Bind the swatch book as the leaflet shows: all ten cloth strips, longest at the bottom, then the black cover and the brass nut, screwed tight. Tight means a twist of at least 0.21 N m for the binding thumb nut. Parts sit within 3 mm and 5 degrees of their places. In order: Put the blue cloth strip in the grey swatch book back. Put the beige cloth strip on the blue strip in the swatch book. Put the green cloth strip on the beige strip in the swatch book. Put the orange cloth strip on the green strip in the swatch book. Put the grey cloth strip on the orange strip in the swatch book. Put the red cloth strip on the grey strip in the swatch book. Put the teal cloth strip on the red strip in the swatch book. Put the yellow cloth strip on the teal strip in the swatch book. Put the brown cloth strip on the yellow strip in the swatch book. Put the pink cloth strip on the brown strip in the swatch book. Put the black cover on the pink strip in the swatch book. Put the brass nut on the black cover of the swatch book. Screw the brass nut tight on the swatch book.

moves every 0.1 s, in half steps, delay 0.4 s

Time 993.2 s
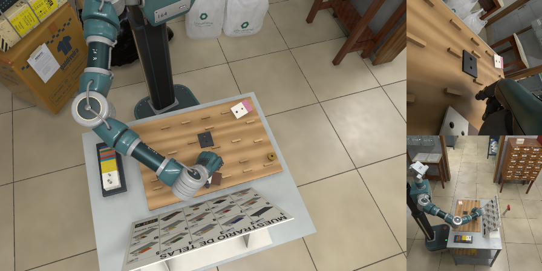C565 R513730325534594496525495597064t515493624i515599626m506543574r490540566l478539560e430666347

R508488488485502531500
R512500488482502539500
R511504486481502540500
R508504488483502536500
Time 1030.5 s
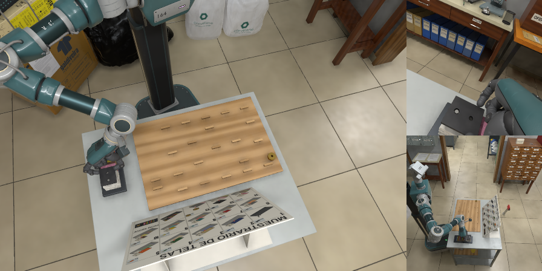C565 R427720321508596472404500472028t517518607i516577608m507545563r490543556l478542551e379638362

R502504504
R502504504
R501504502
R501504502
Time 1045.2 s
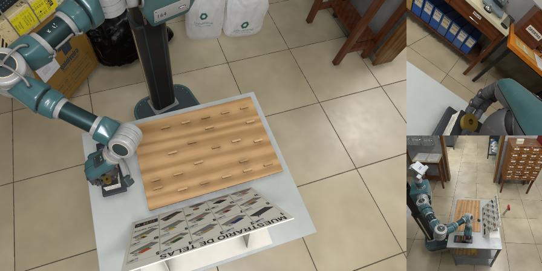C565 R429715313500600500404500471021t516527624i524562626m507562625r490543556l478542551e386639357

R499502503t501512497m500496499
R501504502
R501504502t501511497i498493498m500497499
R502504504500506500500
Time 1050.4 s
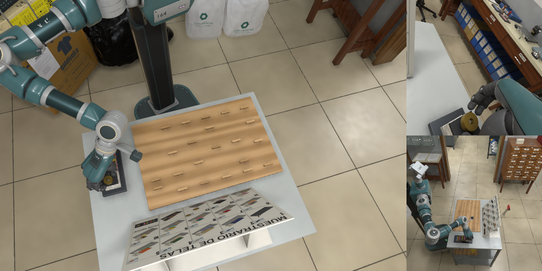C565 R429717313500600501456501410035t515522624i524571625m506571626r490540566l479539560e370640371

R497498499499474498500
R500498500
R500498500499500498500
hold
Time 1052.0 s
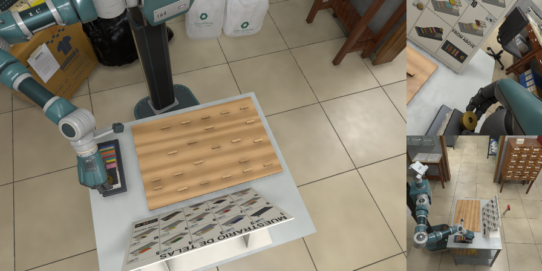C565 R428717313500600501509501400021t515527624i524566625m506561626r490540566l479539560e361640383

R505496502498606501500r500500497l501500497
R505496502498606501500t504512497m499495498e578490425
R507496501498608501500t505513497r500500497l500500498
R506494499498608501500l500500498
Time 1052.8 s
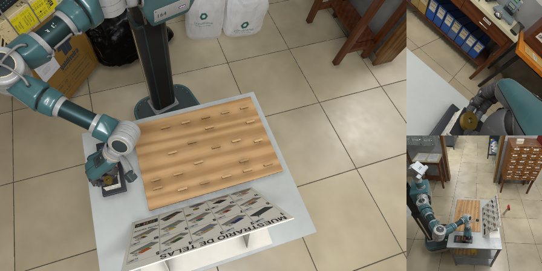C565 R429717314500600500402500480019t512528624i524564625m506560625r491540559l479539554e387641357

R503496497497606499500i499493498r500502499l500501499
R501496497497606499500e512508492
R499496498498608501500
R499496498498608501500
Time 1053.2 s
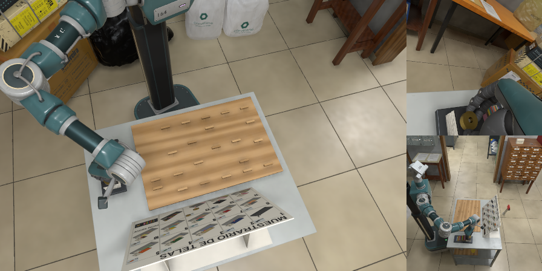C565 R430717314500600500418500557019t513529624i524565626m506560625r490540557l479540552e396643352

R497496499497608499500
R496496500497608499500
R494496501497608499500
R495496502497608499500
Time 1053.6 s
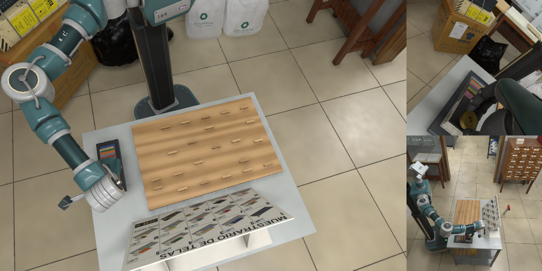C565 R431717313500600500484500599019t514529624i524565626m506560625r490542556l478541551e396645352

R495496502499608498500
R495496504499588498500t506512497i498491497m500496498r499501499l500501499
R496496506500546500500
R498496505500514500500
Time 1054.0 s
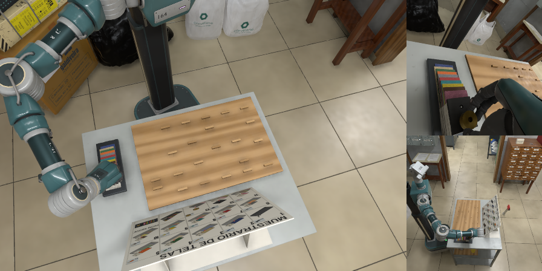C565 R430717312500600499560501580019t514529624i524565626m506560625r490542556l478541551e384646359

hold
R499496507
R499496507500492500500t503507498i499495499m500498499
R499496507500474500500t500501500i500499500m500499500e521498479
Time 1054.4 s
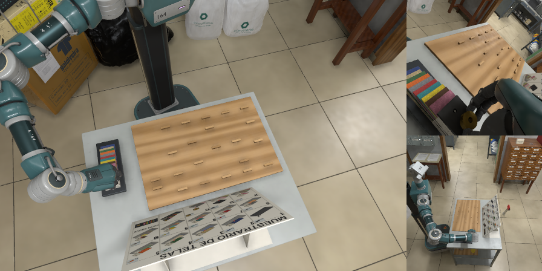C565 R430716312500600500586500550019t514529624i523565625m506560625r490543555l478542551e376644365

R499496507500446500500t500499500i500501500m500501500
R499498507501414502500t500499500i500502500m500502500
R500500504501394502500t500499500i500502500m500502500
R502500504503388501500t500498500i500503500m500502500
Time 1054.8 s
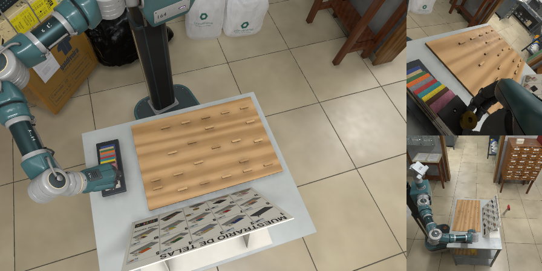C565 R430716312500600500582500557020t514528625i523565626m505560625r490543555l478542551e378644364

R502498504503388501500t501494500i500506500m500509500r500499502l500499501
R502498504501388502500t501495500i500503500m501510499r500498506l501498505
R502498504501388502500t501498500m501507500r500499504l501499504e530490484
R502498505501388502500m501501500r500499507l501498504
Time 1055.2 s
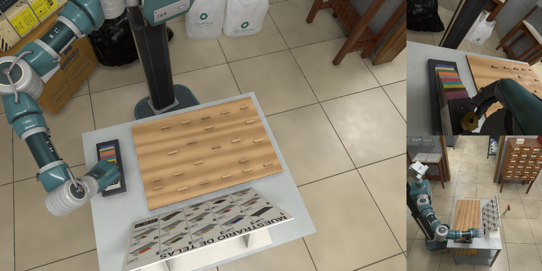C565 R430717313501600500523500597026t514525625i523568626m505564626r489543555l478542551e390646355

R502498504501388502500l501498503
R502498504501388502500r500499504l501499503
R500498504500388500500r500500502e478480510
R499498503500388500500l500500501
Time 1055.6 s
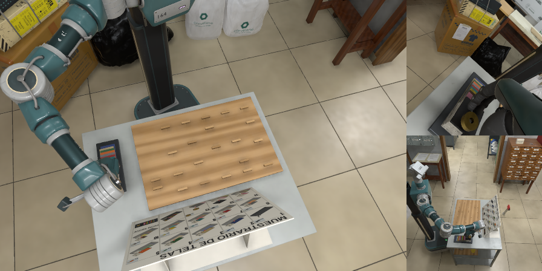C565 R430717313501600500442500582036t515521625i523571626m506573625r490541561l478540555e396644351

R499498503501388502500l500500501
R499498503501388502500
R499498503500388500500
R498498501500390500500
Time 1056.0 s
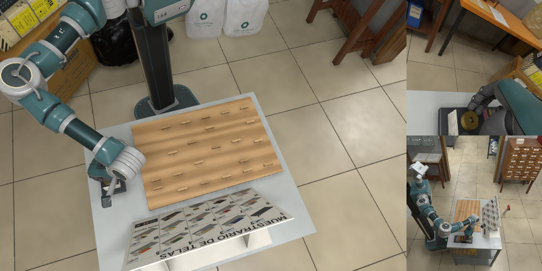C565 R429717314500600500400500499035t515522625i523571626m506571625r490540566l479539558e391641354

R498500501500390500500
R498500501502388499500
R498500501503390501500l500500501
R500500500500398500500
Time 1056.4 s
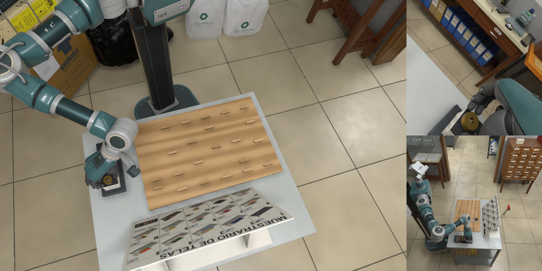C565 R429717313500600500427500432035t515522625i523571626m506571625r490540566l479539559e377640364

R500500500499412498500
R499498498499446498500
hold
R500498500
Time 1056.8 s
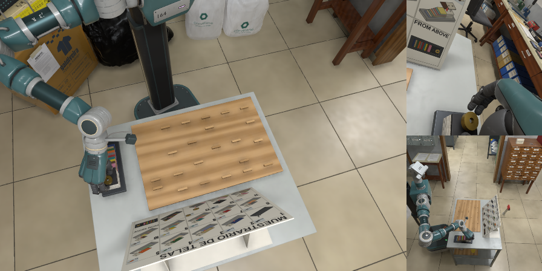C565 R429717313499600501500501400035t515522625i523571626m506571625r490540566l478539560e363641380

hold
Rt500504500i500496500m500497500
Rt500506500i500494500m500495500
Rt500506500i500494500m500495500
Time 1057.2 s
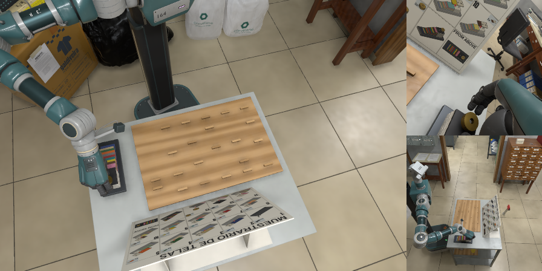C565 R429717313499600500524500403035t515522625i523571626m506571625r490540566l478539560e361641384

Rt500501500i500494500m500495500
Ri500494500m500495500
Ri500499499m500495500
R502498504500506500500m500495500
R500498504500540500500t500503499i500497499m500499499
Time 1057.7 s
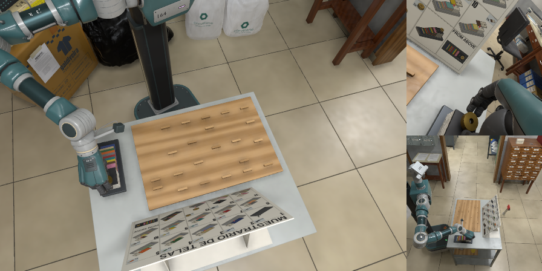C565 R429717313500600500523500403025t515525625i523565626m506566625r490540566l478539560e361640384

R501498506499576498500t500508498i500494499m500498498l501501499
R502498505497596499500t501511498i499491499m500496498r500500497l501501498
R502498505498604501500t502513497i498491497m499493497l501500497e559496423
R502498505498608501500i498491497r500500497l501500497
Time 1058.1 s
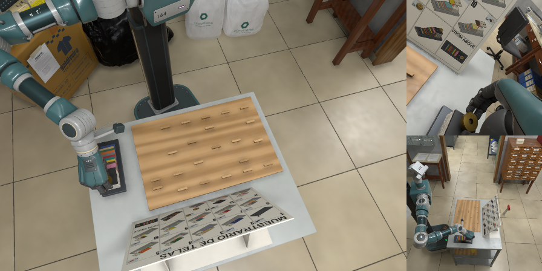C565 R428717313500600500518500402024t515525625i524564625m507562626r490540566l478539560e362641382

R504498505498608501500r500500497e576494422
R504498505498608501500m500494498r500500497l500500498
R504496505500606500500r500500497l500500498
R504498505500606500500
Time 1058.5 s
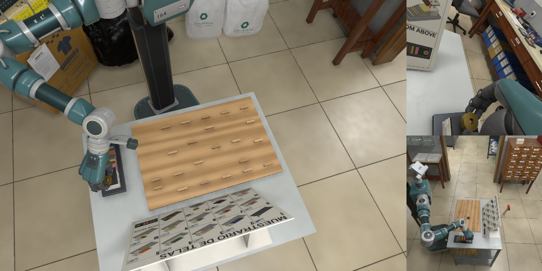C565 R428717313501600500448501414021t514527624i524563626m506562625r490540563l479539557e373640368

R506498504500608500500r500501497l500501498e560506462
R506498504500608500500
R505498502500606500500
R505498502499606498500t503511497r500501498l500501498
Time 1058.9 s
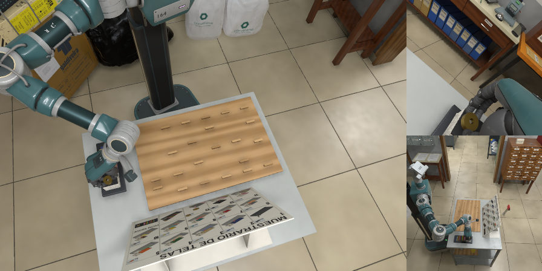C565 R429717314501600499402501478020t514527624i524563626m506562625r490540560l479539554e388641356

R505498502499606498500
R504498500499608498500
R502498499499608498500r500502499l500501500e496504502
R502498499499606498500
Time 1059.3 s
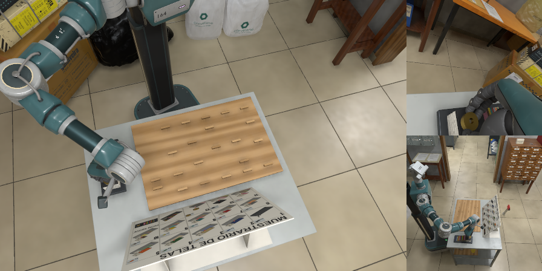C565 R429717314499600499417500555020t514528624i524563626m506562625r490541558l478540553e396643351

R500498500497606499500
R500498500497606499500
R498498501497606499500
R498498501497606499500
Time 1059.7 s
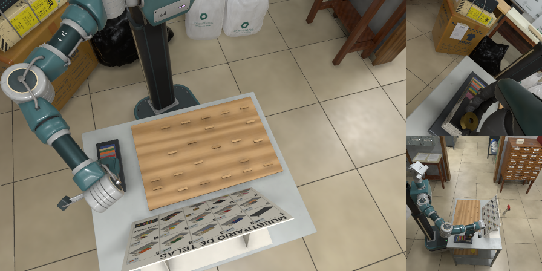C565 R430717313499600500483500598020t515528624i524563626m506562625r490543556l478542551e395645352

R498498501497604499500
R496496502497572499500
hold
R499498503
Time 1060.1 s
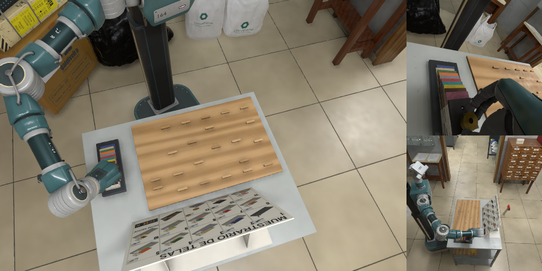C565 R430717312499600501566500575020t515527624i524563626m506561625r490543556l478542551e383645360

R499498503497500499500
Rt502510498m500495498
Rt502507499i499493498m500496498
R499498503500484500500t501503499i499497499m500498499
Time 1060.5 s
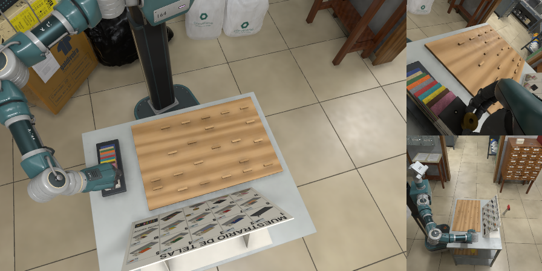C565 R429716312500600501586500550020t515527624i524563626m506562625r490543556l478542551e376644365

R499498503500462500500t500500499i500501500m500501500
R499498503500432500500t500499500i500501500m500501500
R502498504500404500500t500498500i500501500m500502500e568506447
R502500504501392502500t500497500i500501500m500502500
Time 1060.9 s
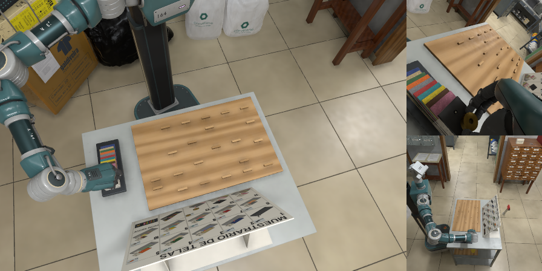C565 R429716312500600500586500551021t515527624i524563626m506562625r490543556l478542551e377644365

R502498504501388502500t500496500i500504500m500504500
R502498505501388502500i499507499m500507500r500499502l500500503
R504498505501388502500t500499500i499505499r500498506l501498505
R502498505501388502500r500498504l501497506
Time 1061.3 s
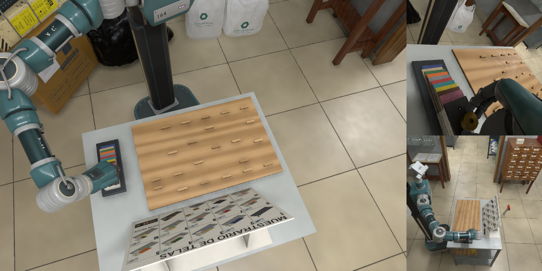C565 R429717312501600500544500590025t515525624i524566626m506565626r490543556l478542551e389645356

R502498505501388502500r500498506l501498504
R502500504501386502500r500499505e496484502
R500500504501388502500l500500502
R500498504501388502500
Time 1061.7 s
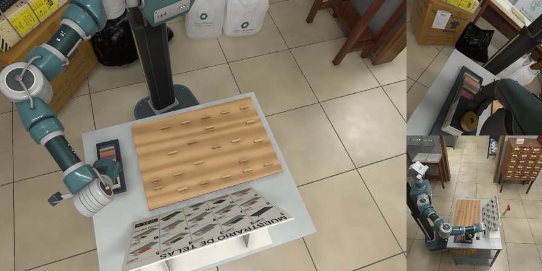C565 R430717313501600500463500593035t515522624i524572625m506571626r490542560l478541555e396645351

R499498503500388500500i500499500r500500501
R497498503500388500500
R497500503500390500500
R499500503501390502500
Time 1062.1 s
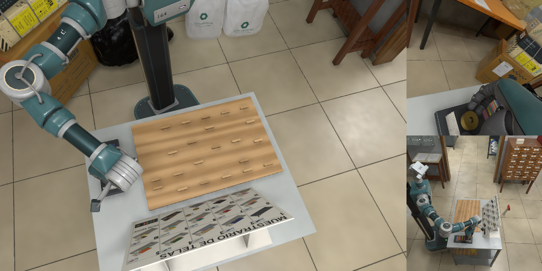C565 R430717314500600500405500532035t515522624i523572625m506572626r490540565l478539559e393642353

R498498501501388502500
R498498501502388499500
R498498501502388499500
R498500501500394500500
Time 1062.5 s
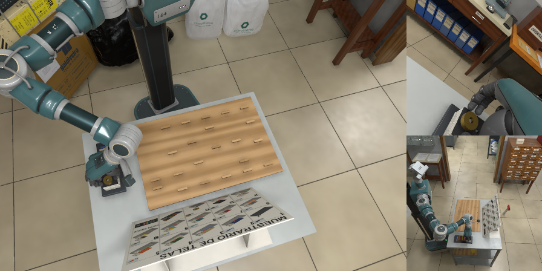C565 R429717314500600500413500451035t515522624i523571625m506572626r490540566l478539559e380640362

R500500500500402500500
R499498498499424498500
R499498498499462498500
hold
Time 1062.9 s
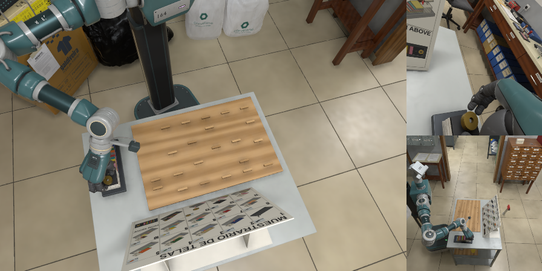C565 R428717314499600501480501402035t515522624i523571625m506572626r490540566l478539559e364640378

hold
hold
R499498503t500504500i500496500m500494499
hold
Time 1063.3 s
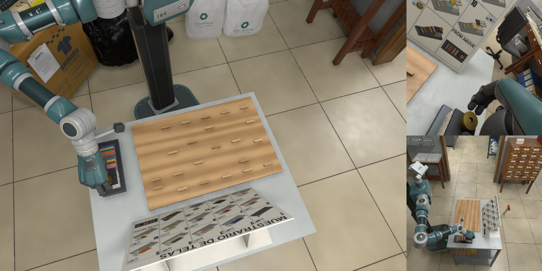C565 R428717313499600500524500403035t515522624i523571625m506572626r490540566l478539559e361640384

Rt500504500i500496500m500495500
Rt500503500i500496500m500496500
Rt500500501i500496500m500496500
Rt500498500i500499500m500495500
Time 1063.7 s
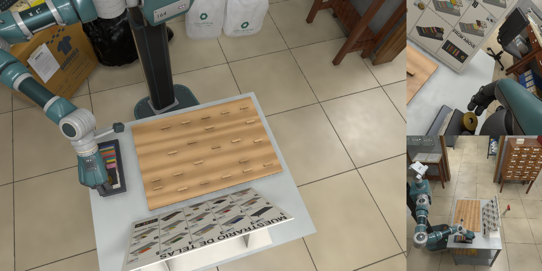C565 R428717313500600500523500403027t515525624i523567625m506567625r490540566l478539559e361640384

R501500502500518500500i500501500m500496500
R500500504499556498500t500502500i500499500m501500500
R502498505499586498500t500507499i500497499m500499499
R504496505497600499500t501511498i499495499m500497498r500500497l501500498e551500429
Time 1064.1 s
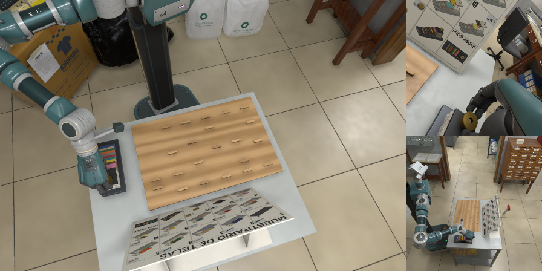C565 R428717313500600500523500403024t515525625i524565625m506563625r490540566l478539559e361640384

R504498505498606501500t501512497i499494499m500495498
R504498505498608501500t503511497m500495498r500500497l501501497e573494419
R503498503498608501500t503511497m500494498r500500497
R505496502498606501500i499494498l500500498
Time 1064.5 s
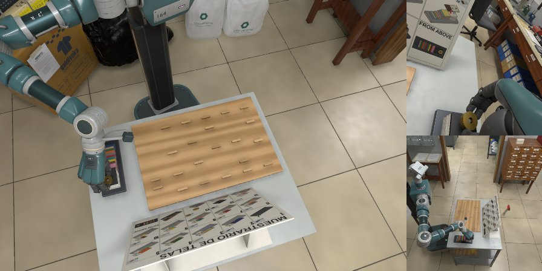C565 R428717313501600500468501405021t514527624i524565625m506562625r490540565l479539559e367640375

R505498502500606500500t504511497r500500497l500500498e572502446
R505498502500608500500
R505496502500608500500t504511498r500500497l500501498
R504498500500608500500
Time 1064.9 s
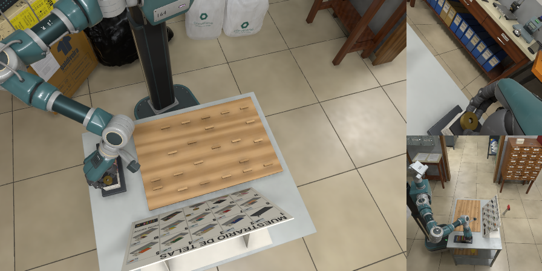C565 R429717314501600499410500457020t513528624i524564625m506562625r490540561l479540556e383640360

R504498500500606500500r499501498l500501498
R504498498499606498500
R502498499499608498500
R500498500499608498500i499493498r500501499l500501499e502506499
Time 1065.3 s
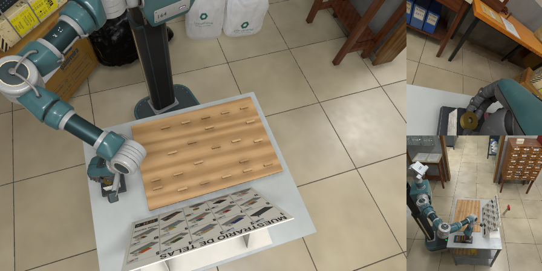C565 R429717314500600500411500545020t514529624i524565625m507562625r491540558l479541553e394642352

R499498498497608499500
R497498499497608499500
R496498502499608498500r500502499
R496498502499608498500
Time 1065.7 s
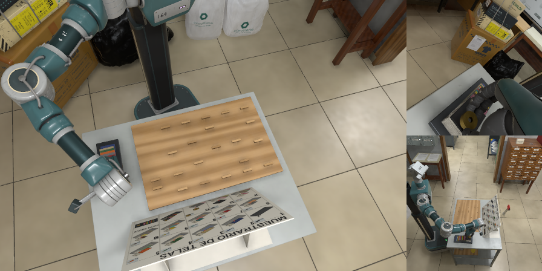C565 R430717313500600500461500592020t515529624i524565625m507562625r490541557l478542552e397645351

R496498502498608501500
R495498502498608501500
R495498504497594499500
R495496504499554498500
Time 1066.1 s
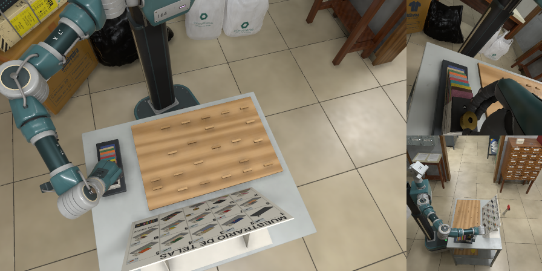C565 R430717312500600500548500588020t514528624i524565625m507561625r490543556l478542551e388646356

R498496505499518498500t505511497m499495498
hold
R498498505
R498498505500494500500t503508498i499496499m500497499
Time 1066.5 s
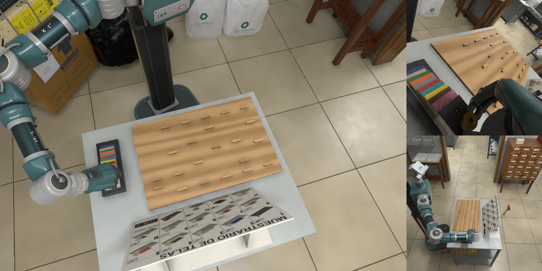C565 R429717312500600500586500551020t513528624i524564625m506562625r490543556l478542551e377644365

R498498505500478500500t501502500i500499500m500499500
R498498505500452500500t500499500i500501500m500501500
R500498504500420500500t500499500i500501500m500502500e556508455
R500500504501398502500t500498500i500502500m501502500
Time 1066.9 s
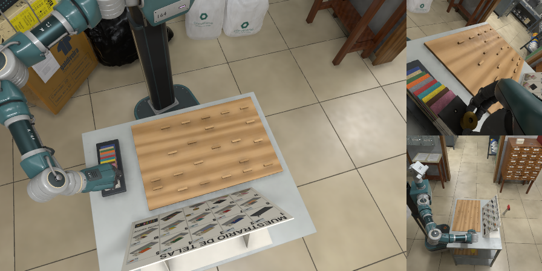C565 R429717312500600500586500551020t514528624i524565625m505561625r490543556l478542551e376644365

R503498503501390502500t500498500i500503500m501502500
R503498503503386501500t500495500i500505500m500507500r500499502l500499501
R502498504503386501500t501497500m500507499r500496504l501498505e549494473
R502498505501388502500m500505500r500499505l500499503
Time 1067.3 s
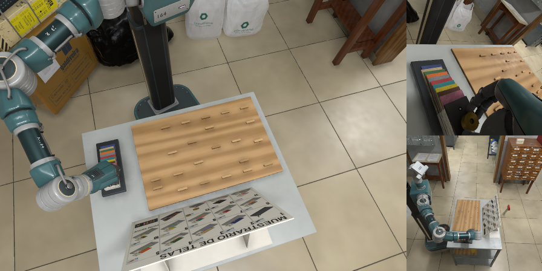C565 R429717313500600499547500588025t514526624i524566625m506564626r490543556l478542551e386646357

R502498505501388502500r500499503l501499505
R502498504501386502500r500501504
R502498504500386500500l501499503
R500500504501388502500r500501503l500499502
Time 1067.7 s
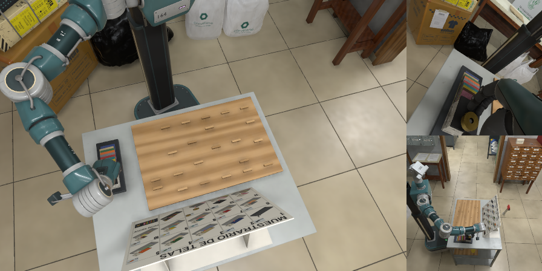C565 R429717313500600500465501594034t515522624i524571625m506571625r490541560l478540555e396645352

R499498503501388502500r500500502e468484517
R499498503501388502500l500500501
R499498503501390502500r500499501
R499500503503390501500r500499501
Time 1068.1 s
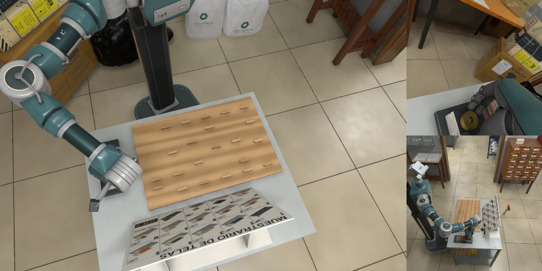C565 R429717314500600500406500534035t515522624i524571625m506572626r490541564l479539558e394643353

R498498501502388499500
R496498502500388500500
R496500502500388500500
R498500501502390499500
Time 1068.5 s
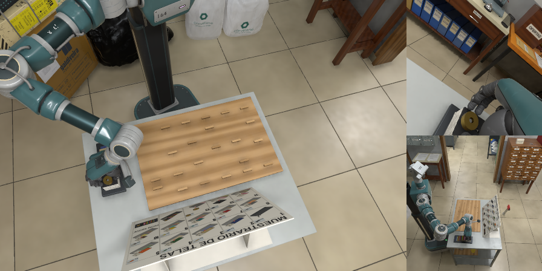C565 R429717314500600500412500452035t515522624i524571625m506572626r490541565l479539559e382640360

R500500500502398499500
R500498500500406500500
R499498498499438498500
R497498499498476496500
